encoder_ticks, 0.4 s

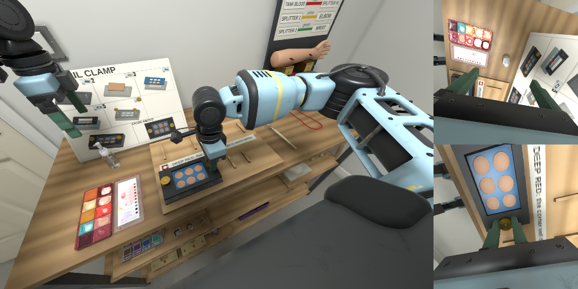R joints 123 35 -96 112 93 -86 -15, 458 -130 56, 0 0 -100, 100 1 0, 25. L joints 128 20 -79 58 91 -108 -48, 628 175 207, -1 1 -100, 100 4 -1, 110. Torso joints 393. Base. Head -24 46. Camera 192 -33 437, 63 -28 -72, -41 -91 0
3447,2450,956,3318,3102,1074,1883,25,3504,2270,1145,2706,3080,824,1496,110,393,0,0,2048,1774,2573

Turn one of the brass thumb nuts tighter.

3447,2450,956,3317,3100,1073,2355,14,3505,2269,1145,2704,3080,823,1496,110,393,0,0,2048,1775,2572
